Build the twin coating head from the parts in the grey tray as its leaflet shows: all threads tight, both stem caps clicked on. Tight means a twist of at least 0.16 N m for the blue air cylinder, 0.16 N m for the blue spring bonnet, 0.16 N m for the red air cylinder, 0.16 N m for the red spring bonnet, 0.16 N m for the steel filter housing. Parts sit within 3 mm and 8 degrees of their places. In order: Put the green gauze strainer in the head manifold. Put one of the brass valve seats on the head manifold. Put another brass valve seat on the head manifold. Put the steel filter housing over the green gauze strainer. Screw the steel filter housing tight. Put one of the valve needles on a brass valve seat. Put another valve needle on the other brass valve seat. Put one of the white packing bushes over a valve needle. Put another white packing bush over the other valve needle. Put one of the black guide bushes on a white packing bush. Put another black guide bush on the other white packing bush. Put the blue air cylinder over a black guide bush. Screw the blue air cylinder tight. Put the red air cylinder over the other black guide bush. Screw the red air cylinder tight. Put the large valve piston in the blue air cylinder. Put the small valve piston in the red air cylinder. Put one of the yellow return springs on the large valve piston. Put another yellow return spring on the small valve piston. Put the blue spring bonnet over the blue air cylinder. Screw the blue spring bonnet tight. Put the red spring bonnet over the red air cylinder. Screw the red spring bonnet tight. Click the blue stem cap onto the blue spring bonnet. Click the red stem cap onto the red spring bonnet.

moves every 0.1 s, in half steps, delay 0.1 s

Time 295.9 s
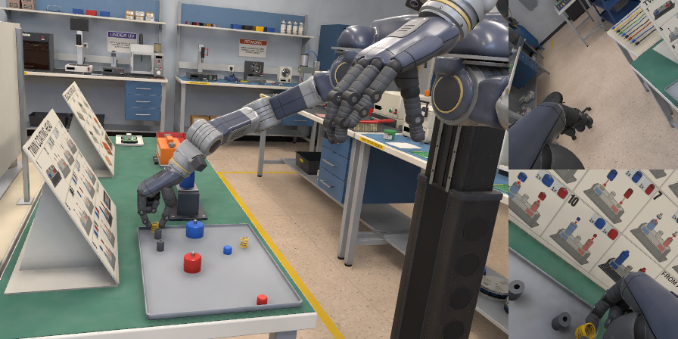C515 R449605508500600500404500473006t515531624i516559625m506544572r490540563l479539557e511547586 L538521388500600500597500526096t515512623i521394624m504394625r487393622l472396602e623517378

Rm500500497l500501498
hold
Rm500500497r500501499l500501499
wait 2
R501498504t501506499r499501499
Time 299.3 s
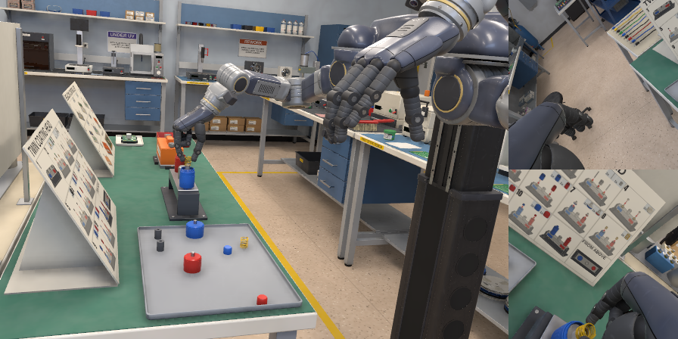C515 R463574548500600500404500473006t515531624i516560625m507544566r490542559l478540554e538533615 L538521388500600500597500526096t515512623i521394624m504394625r487393622l472396602e623517378

R502514502
R502508502
hold
hold
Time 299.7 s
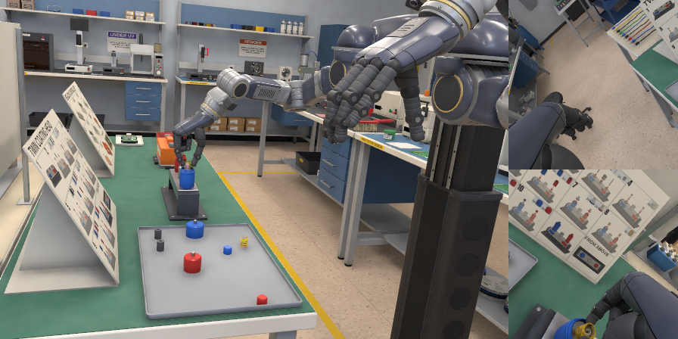C515 R463577548500600500404500473006t515531624i516560625m507544566r490542559l478540554e539535615 L538521388500600500597500526096t515512623i521394624m504394625r487393622l472396602e623517378

Rt501504499i501496499
Rt500501500i500499500
Rt500499500i500501500
Rt500498500i500502500
Rt500497500i500503500
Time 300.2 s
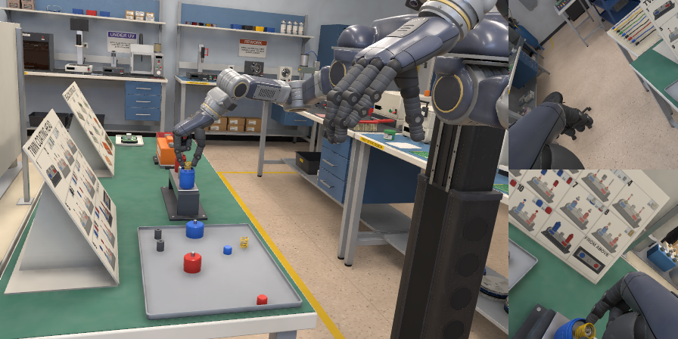C515 R463577548500600500404500473007t515530625i516561626m507544566r490542559l478540554e539535615 L538521388500600500597500526096t515512623i521394624m504394625r487393622l472396602e623517378

Rt500497500i499503500
Rt500498500i499504500m500500502r500500502l500500502
Rm500500505r500500503
Rm500500505r500501503
